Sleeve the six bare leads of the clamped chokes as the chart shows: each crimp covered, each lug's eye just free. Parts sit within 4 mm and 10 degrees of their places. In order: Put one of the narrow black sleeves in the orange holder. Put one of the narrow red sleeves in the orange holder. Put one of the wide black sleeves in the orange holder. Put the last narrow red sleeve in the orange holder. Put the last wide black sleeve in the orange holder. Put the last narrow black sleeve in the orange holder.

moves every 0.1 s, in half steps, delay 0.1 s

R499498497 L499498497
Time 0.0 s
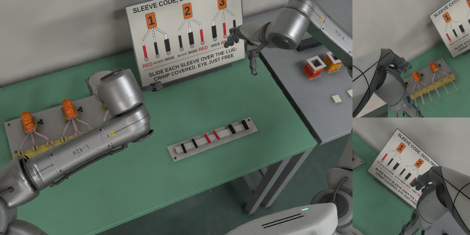C558 R562726445500600500451500587104t509490633i525612635m507613635r489613631e651713409 L474716393500600500549500413104t509510633i525388635m507387635r489387631e424689310

B503496500
B511486500
L502500501 B518476500
B520473500
B515480500
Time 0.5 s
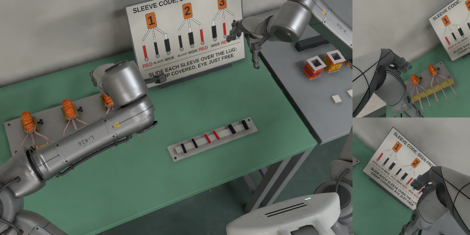C558 R566727455500600500451500587104t509490633i525612635m507613635r489613631e655713419 L478716404500600500549500413104t509510633i525388635m507387635r489387631e428690320

hold
hold
hold
hold
hold
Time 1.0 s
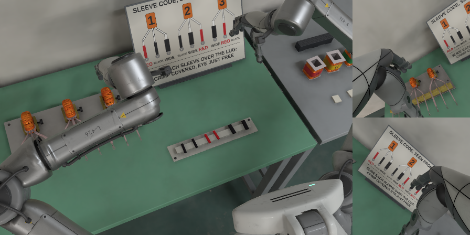C558 R566725455500600500451500587104t509490633i525612635m507613635r489613631e656713421 L478716404500600500549500413104t509510633i525388635m507387635r489387631e429689322

hold
hold
hold
hold
hold
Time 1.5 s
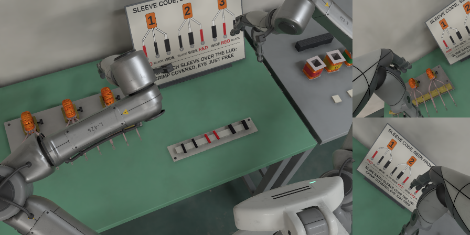C558 R567726457500600500451500587104t509490633i525612635m507613635r489613631e657713421 L479716405500600500549500413104t509510633i525388635m507387635r489387631e429689322

hold
Li498500500m499510500r500504501
Li495500500m498537491r499525499
Li493500500m499559467r499561478
Li494500500m501551450r500563450
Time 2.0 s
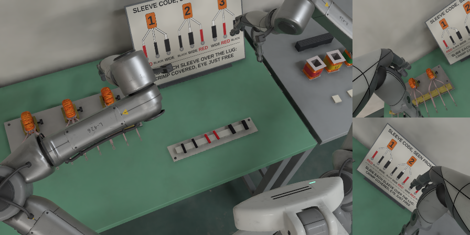C558 R567726457500600500451500587104t509490633i525612635m507613635r489613631e657713421 L479716405500600500549500413087t509510633i520388635m505426625r487417629e429689322

Li496500500r502540444
Lr502510462
Lm501502492r501500486
Lm500501495r500500496
L501500496t501496501i500503501r500500499
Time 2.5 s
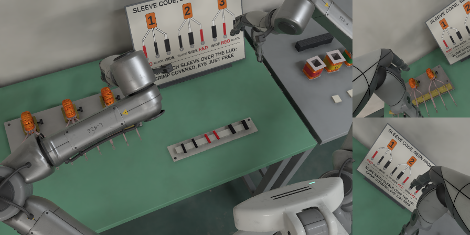C558 R567726457500600500451500587104t509490633i525612635m507613635r489613631e657713421 L479716405500600500549500413073t509510633i516390635m507453582r489457572e429689322

L504506498500506500500t501492501i500506501
L508514498499512497500t502490500i500509500
L516524498498518496500t502490500i500510500
L522532500499526494500t502490500i500509499
L525538502499530494500t502490497i500510496
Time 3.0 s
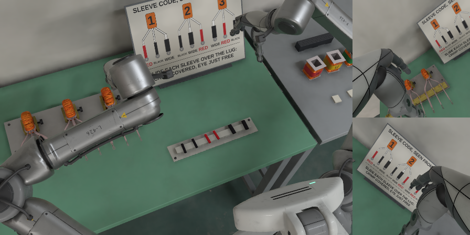C558 R567726457500600500451500587104t509490633i525612635m507613635r489613631e657713421 L483721406502600498536498407053t511496634i516402636m506453580r489457572e428694322

L526542501499532494500t503489493i500510492
L529544500499534494500t503490490i500510490
L529546500500534493500t502490491i500509492
L528546502498534492500t502490495i500510496
L529544503497534493500t502492498i501510499
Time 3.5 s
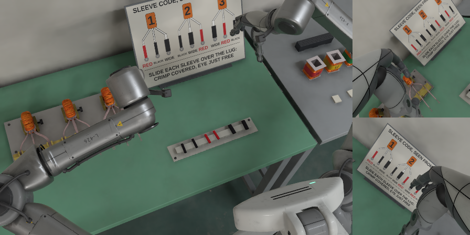C558 R567726457500600500451500587104t509490633i525612635m507613635r489613631e657713421 L491734407506600495505495400027t515479623i517419624m506453580r489457572e425704323

L529544503497534493500i501510499
L528544502498534492500t500497500i501510500
L528544502500534493500t501497500i501506500
L528544502499534494500t501496500i501505500
L529546503497534493500t501494500i500504500
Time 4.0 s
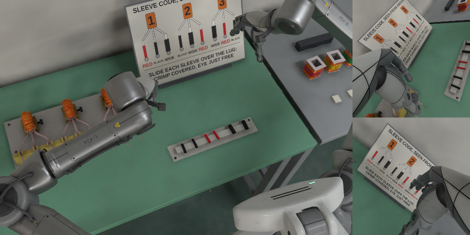C558 R567726457500600500451500587104t509490633i525612635m507613635r489613631e657713421 L499747408509599491471494404014t516473622i518431624m506454580r489457572e426715326

L529546503497534493500
L528544502499532494500t501495500e509534518
L529544500500532493500t500499499i500502499e513530521
L529544500498534492500t500495499i501505498m500499499r500500499
L528546502497534493500t500498500i500501499m500499500r500500499
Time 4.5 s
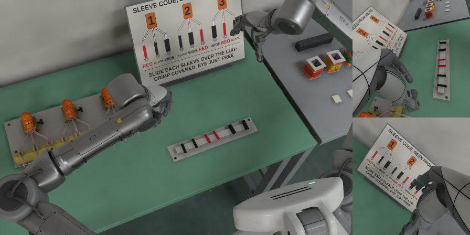C558 R567727457500600500451500587104t509490633i525612635m507613635r489613631e656713421 L507760409511598485442494419007t517467622i518435624m506454580r489457571e429724332

L527544504499534494500t500497500i500503499
L528544502499534494500i500498501m500500501r500500501
L528546502499534494500r500500501
L526546501499532494500
L523546501497532493500
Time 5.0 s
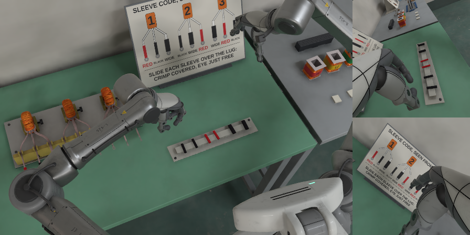C558 R567726457500600500451500587104t509490633i525612635m507613635r489613631e656713421 L515773411511597480419497442004t517464622i519434624m507453580r489457572e435734339

L523546501497532493500
L521542502499528494500
L519540501499522497500
L517542500500512500500
L516540498
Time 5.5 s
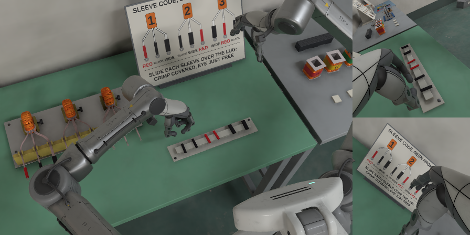C558 R567726457500600500451500587104t509490633i525612635m507613635r489613631e656713421 L521786412509596475407499463004t517464622i519434624m507453580r489457572e442743345

L513532499
L508522498
hold
hold
hold
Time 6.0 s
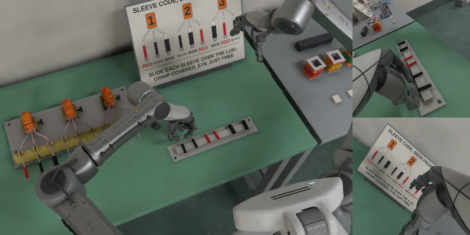C558 R567726457500600500451500587104t509490633i525612635m507613635r489613631e656713421 L523791412509597476407499462004t517464622i519434624m507453580r489457572e444746346

L499498497
hold
hold
L501496496
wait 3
L502508489e501502498
L507518483501502498500e499508494
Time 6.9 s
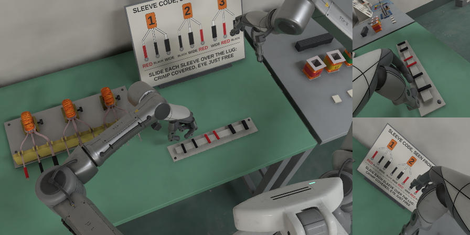C558 R567726457500600500451500587104t509490633i525612635m507613635r489613631e656713421 L523791412509597476407499462004t517464622i519434624m507453580r489457572e443746345

L507522478
L507522478
L504520483
L502518489i500502500
L500510493t501496501i500505500
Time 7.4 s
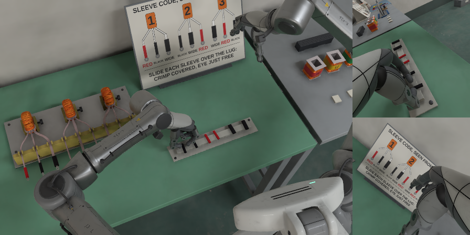C558 R567726457500600500451500587104t509490633i525612635m507613635r489613631e657713421 L525797407509597476407500463004t517464622i519434624m507453580r489457572e443749343

L501504496i500506500
L499502497t500496500i500505500
Lt501494500i501505500
Li501505500
Lt500499500i500501500
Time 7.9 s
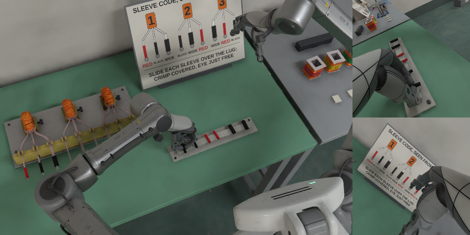C558 R567726457500600500451500587104t509490633i525612635m507613635r489613631e656713421 L525798407509597476407500463000t518459623i520441624m507453580r489457572e443750343

L499500497t500498498i500503498r500500499
L499490497t500496498i500504497m500500497r500500497
L495478497
L483464493496502499500t501494498i501505498m500500496r500500497
L466456486489506498500t501495499i501504499m500500497r500500497
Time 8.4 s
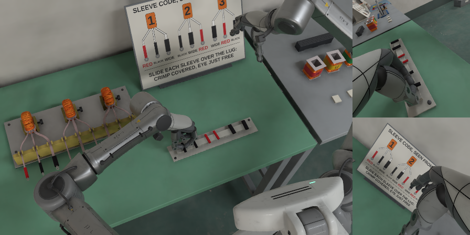C558 R567726457500600500451500587104t509490633i525612635m507613635r489613631e656713421 L524795407509596475407500463000t518458622i519442623m507453577r489457569e442748343

L441464479486508495500t500496499m500500497r500500497
L423478474482510495500t500495498m500500497r500500497
L418484471480512494500t501494497i501505497m500500497r500500497
L421486473480512494500i501506497m500500497r500499497
L430488479481512496500t501493497m500500497r500499497
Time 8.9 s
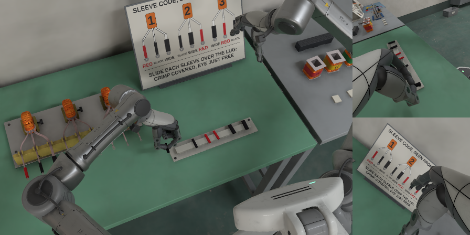C558 R567726457500600500451500587104t509490633i525612635m507613635r489613631e657713421 L507788400511591461404500472000t518458623i520442624m507453572r489456564e436744337

L441492484485510497500t501492496i501507496m500500497e498484503
L451496493489506498500t501492496m500499498r500499498e501488506
L462498503m500499498
L477500509497502501500t501492497r500499499
L489502509t500494498i500505498m500499499r500499499
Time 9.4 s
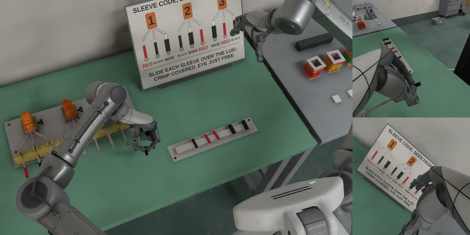C558 R567726457500600500451500587104t509490633i525612635m507613635r489613631e657713421 L493787398511587452403500477000t518458622i520442623m507452569r489455561e436742338

L495502504t501496499i500503499m500500501r500499500
Lm500500502r500500502
L499498497m500501503
Lr500501503
L500498500
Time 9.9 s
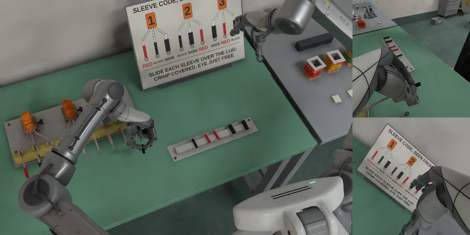C558 R567726457500600500451500587104t509490633i525612635m507613635r489613631e657713421 L492787400510587451402499478000t518458623i519442624m507452570r489454562e436742338

L498498511
L495498518499500502500
L495498514
L495498507
L498500503
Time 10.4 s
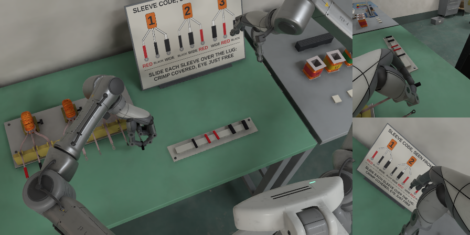C558 R567727457500600500451500587104t509490633i525612635m507613635r489613631e657713421 L491787403510586450402498478000t518458623i519442624m507453571r489455564e439742341

hold
L503502499
L503502499503498499500
L501502498511492502500
L501500496521484505500
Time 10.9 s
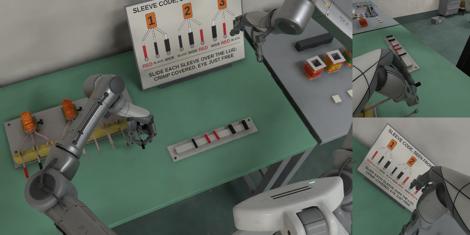C558 R567726457500600500451500587104t509490633i525612635m507613635r489613631e657713421 L491788404510587452403498476000t518458623i519442624m507453571r489455564e438742340

L501500496525480505500
L501500496524480507500m500500501
L500498500522482507500
L499498502517486504500
L497498501511492502500t501495497
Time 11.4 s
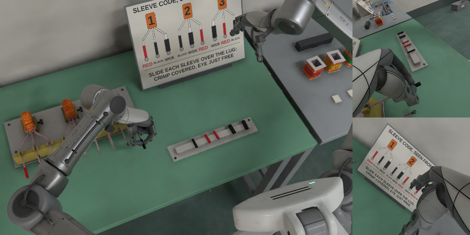C558 R567726457500600500451500587104t509490633i525612635m507613635r489613631e657713421 L492788405510596473408499460000t518458623i519442624m507453571r489455564e430742329

Lt500496498r500500499
hold
Lr499500500
Lt501494498r500500501
L499498502t501493497i501505497m500499499r500500499
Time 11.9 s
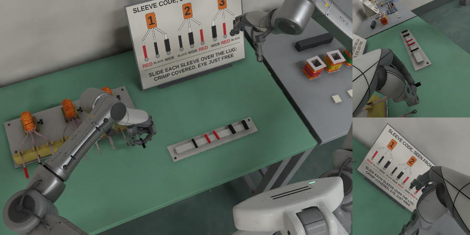C558 R567726457500600500451500587104t509490633i525612635m507613635r489613631e657713421 L491788405510597476409499458000t518458623i519442624m507453572r489455563e429742328

L498498503501500498500t501493497m500499498r500499498
L497498505t501493497
L494498508499500497500i501506497m500499498r500499498
L494498513499500497500t501493497i501505498
L493498514501500498500t501493497m500500498
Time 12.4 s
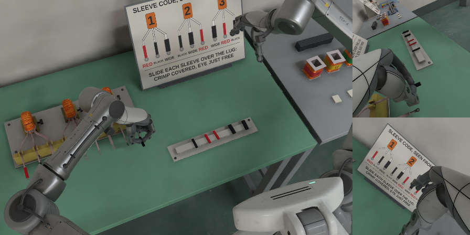C558 R567726457500600500451500587104t509490633i525612635m507613635r489613631e657713421 L490788407512596476409501458000t518458623i520442624m507451569r489454561e430743330

L492498516t501493497e509496516
L492498519501500498500t501492497i501506497e510496517
L493498514502500497500t501493497i501505497e510502514
L495498511t500495498i500504498e508502510
L497498508t500498499i500501499
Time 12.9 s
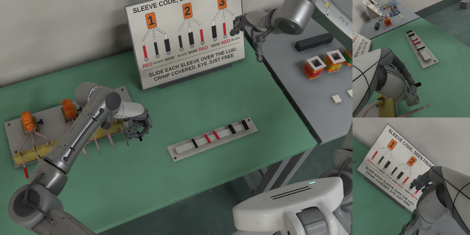C558 R567726457500600500451500587104t509490633i525612635m507613635r489613631e657713421 L488788412514596477409503458000t518458623i520442624m507452568r489454561e432742333

L498498503t500501500i500499500
hold
Lt500501500i500499500
Lt500501500i500498500
Lt500504500i500496500
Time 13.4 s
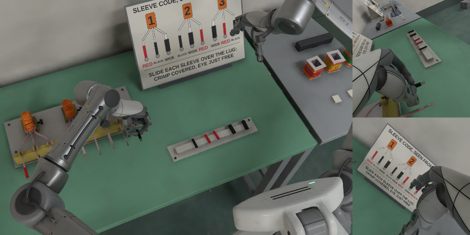C558 R567726457500600500451500587104t509490633i525612635m507613635r489613631e657713421 L488788413514596477409503458000t518460623i520441624m507452567r489454561e432742333

Lt499506500i499494500m500501504r500501503
Lt499504500i499495500m500501506r500502506
Lm500500508r500503507
Lm500500507r500502507
L499486497m500500503
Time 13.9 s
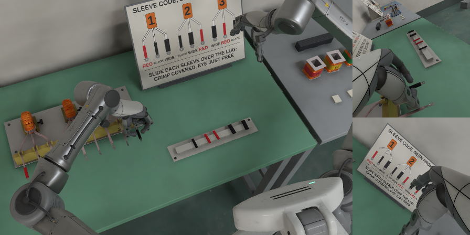C558 R567726457500600500451500587104t509490633i525612635m507613635r489613631e657713421 L488788413514596477409503458005t517464623i519435624m507453575r489456567e432742333

L502474497m500500502r500500503
L523466501m500500502
L549466507
L574484509499498502500m500500502
L590504510m500500502
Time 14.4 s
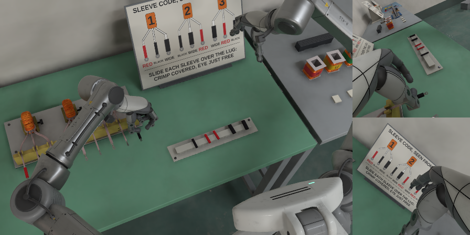C558 R567726457500600500451500587104t509490633i525612635m507613635r489613631e657713421 L495782415514596477409503458005t517464623i519434624m507453579r489457571e435740338

L597514510501498503500e536506539
L597518510e541506543
L595518509502498501500
L593518510502498501500
L588516509502498501500
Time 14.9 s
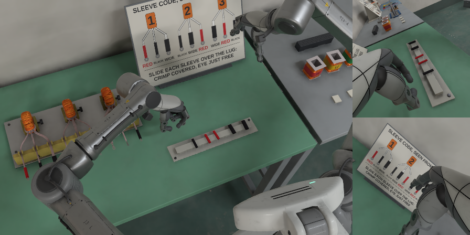C558 R567726457500600500451500587104t509490633i525612635m507613635r489613631e657713421 L522786419512596476410500456005t517464623i519434624m507453580r489457571e446742349

L579514508502496501500
L566512506
L553510504
L538506501500500500500
L526502501
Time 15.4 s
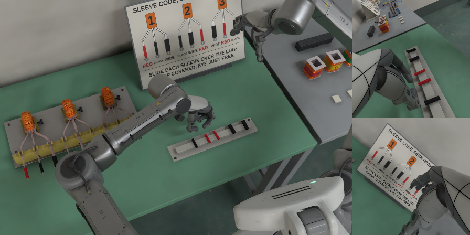C558 R567726457500600500451500587104t509490633i525612635m507613635r489613631e656713421 L540790421511597476411499455005t517464623i519434624m507453580r489457571e456744356

L514500500
L504500498
hold
hold
L502508489
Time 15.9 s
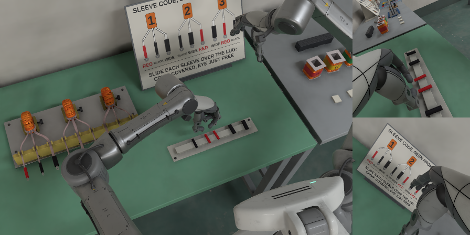C558 R567726457500600500451500587104t509490633i525612635m507613635r489613631e656713421 L543791422511597476411499455005t517464623i519434624m507453580r489457571e457745357

L506518480e496508495
L507522478
L509520480
L507520483
L502516489t501498500i500501500
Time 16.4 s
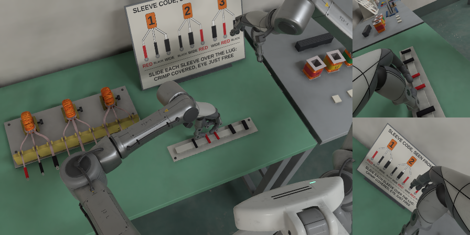C558 R567726457500600500451500587104t509490633i525612635m507613635r489613631e656713421 L545796417511597476411499455005t517464623i519434624m507453580r489457571e456748355

L499510494t501494500i500505500
L501504496
L499500497t501494500i500505500
L499500497t501494500i501505500
Li501505500
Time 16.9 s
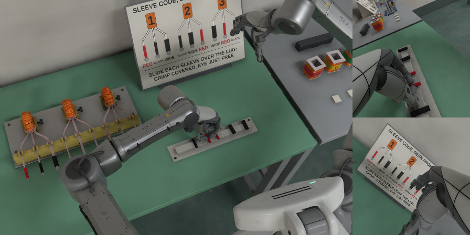C558 R567726457500600500451500587104t509490633i525612635m507613635r489613631e656713421 L545798417511597476411499455000t518458623i519439624m507453580r489457571e456749355

Lt500498499i500502499
L499500497t500495497i500504497m500500498r500500498
L499490497t500495497m500500496r500500497
L496476495t501494498i501505498r500500497
L482464490t501493498i501506498m500500497r500500497
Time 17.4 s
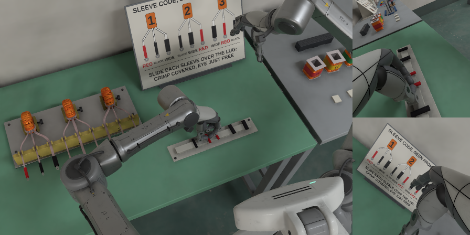C558 R567727457500600500451500587104t509490633i525612635m507613635r489613631e656713421 L545797417511597476411499455000t518457622i519441623m507453577r489457569e456748355

L462458484t501495498i501504498m500500497r500500497
L439470476494506498500i500504498m500500497r500500497
L420484468489510495500i501504498m500500497r500499498
L411492464486512495500t501494498i501505498m500500497r500499498
L408492464488512497500t501493497i501506497m500500497r500499498e460492466
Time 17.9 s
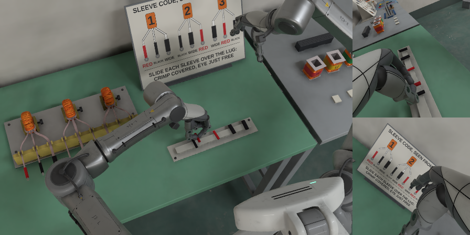C558 R567726457500600500451500587104t509490633i525612635m507613635r489613631e656713421 L530789411512595472409499459000t518457623i519441623m507453573r489456565e445745347

L408492464488512497500t501492497i501507497m500500497r500499497e464490468
L408492464486512495500t501492497m500499497e468492469
L408492464486514495500t501491496i502508496r500499498
L410492465485514497500t501491496r500499499
L414492466487512498500t501491496m500499499
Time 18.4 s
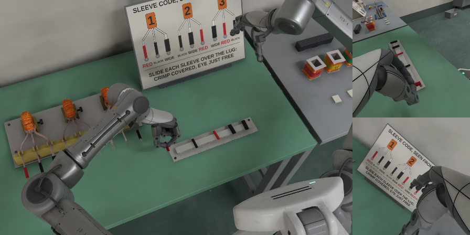C558 R567726457500600500451500587104t509490633i525612635m507613635r489613631e657713421 L505787401512591460405499470000t518456623i520441624m507452569r489455561e435742337

L422492469488510497500
L430494474489508498500
L439496480491508499500
L451500491
L463502501
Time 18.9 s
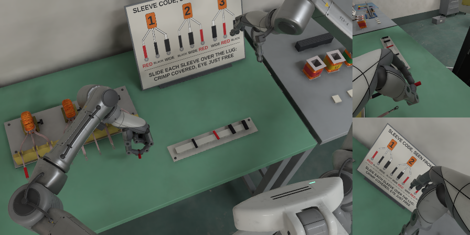C558 R567726457500600500451500587104t509490633i525612635m507613635r489613631e657713421 L486786394511587452403499477000t518456623i520441624m507451568r489454561e431742332

L476502508t501492497i500506497r500499499
L489502509t501495498i500504499
L497502505t501496498i500503499m500501502r500500501
L500500500m500501503r500501503
hold
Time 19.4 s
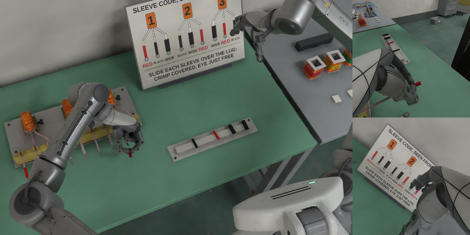C558 R567726457500600500451500587104t509490633i525612635m507613635r489613631e657713421 L482787396510587451403499478000t518457623i519441624m507452569r489454561e432742333

Lm500501502r500501502
hold
L497498505502498501500
L494498513e508492513
L494500513
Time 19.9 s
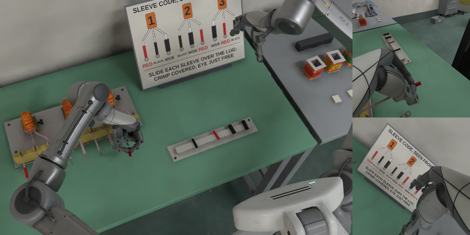C558 R567726457500600500451500587104t509490633i525612635m507613635r489613631e657713421 L481787398510587451403498477000t518457623i519441624m507453571r489455563e433741334

L495500507
L499500502
L502500501
L502502501
L502502501504498501500
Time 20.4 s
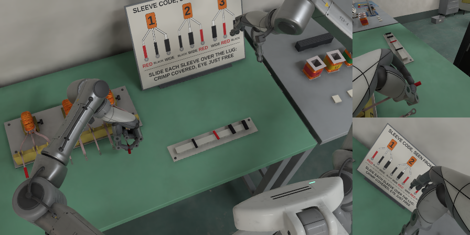C558 R567726457500600500451500587104t509490633i525612635m507613635r489613631e657713421 L481787399510587451403498477000t518457623i519441624m507453571r489455563e434741336

L501502498512490503500
L501500496521484505500
L501498496524480507500m499500501r500500501
L501500496524480507500
L499498497521484505500
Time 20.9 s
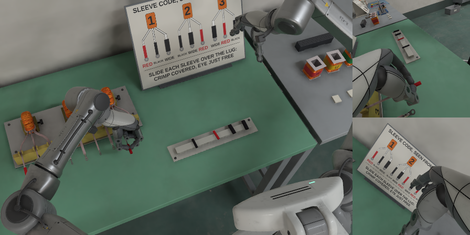C558 R567726457500600500451500587104t509490633i525612635m507613635r489613631e657713421 L481788400511594469407498463000t518457623i519441624m507453572r489455564e427741325

L497498501517486504500
L499498502511492502500
L500498500
hold
hold
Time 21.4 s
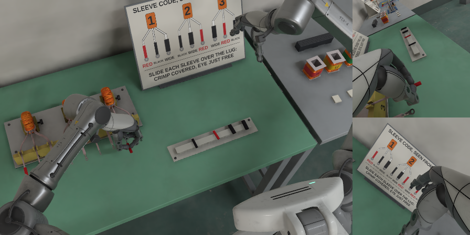C558 R567726457500600500451500587104t509490633i525612635m507613635r489613631e657713421 L481788401510597477410500457000t518457623i519441624m506453572r489455564e425741321

L499498502t501494498i500504498
L497498505t502493497i501506497m500499498r500500498
L495500507r500499497
L494500508t502492497m500499497
L495498511r500499498
L493498514m500500498
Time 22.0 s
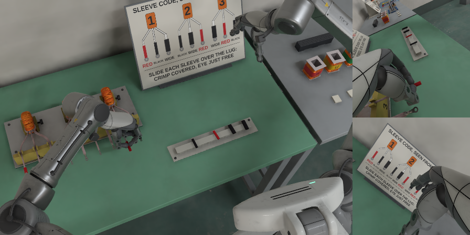C558 R567726457500600500451500587104t509490633i525612635m507613635r489613631e657713421 L480788403511597477410500457000t518457623i520441624m507452569r489454562e426741323

L492498516501500498500
L493498517
L494498515
L495498511t501494498i500504498
L495498507t500498499i500501499
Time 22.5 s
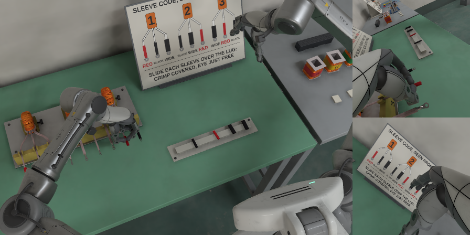C558 R567726457500600500451500587104t509490633i525612635m507613635r489613631e657713421 L477788408511597478410501457000t518457623i520441624m507452568r489454561e428742327

L498498503t500501500i500499500
hold
Lt500501500i500499500
L499500497t500502500i500498500
Lt500504500i500497500
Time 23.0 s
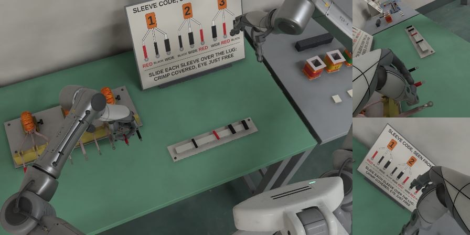C558 R567726457500600500451500587104t509490633i525612635m507613635r489613631e657713421 L477788409511597478410501457000t518458623i519439624m507452568r489454561e428741327

Lt499507500i499494500m500501504r500501503
Lm500500506r500502506
Li499498500m500500506r500503507
L499496497t500501499m500500507r500502507
L499486497t500502499i500498500m500500502e499486504
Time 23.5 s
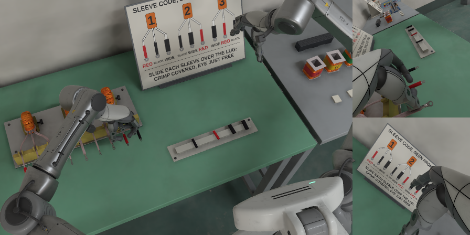C558 R567726457500600500451500587104t509490633i525612635m507613635r489613631e657713421 L477788409511597478410501457005t517465623i518434624m507453575r489457568e428741327

L503474499m500500502r500500503
L522464503m500500502
L548464508
L572478515500498500500m500500502
L589494522m500500502
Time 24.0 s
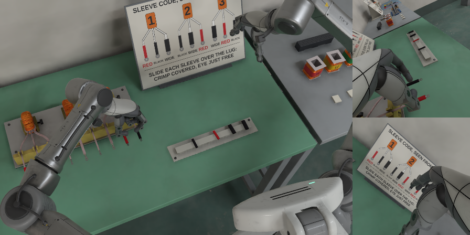C558 R567726457500600500451500587104t509490633i525612635m507613635r489613631e657713421 L487781411511597478410500457008t517466622i518431624m507453578r489457571e430738332

L596504522
L596508522
L597510520e544506549
L597510520
L597510520500498500500
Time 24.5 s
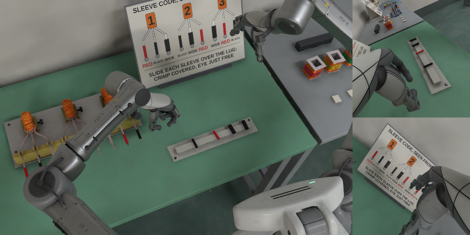C558 R567726457500600500451500587104t509490633i525612635m507613635r489613631e657713421 L514783419511597477410500456008t517466622i518431624m507453580r489457571e442739345

L596512522
L596512522
L595512521
L595512521503498499500e564504544
L593512520e566498542
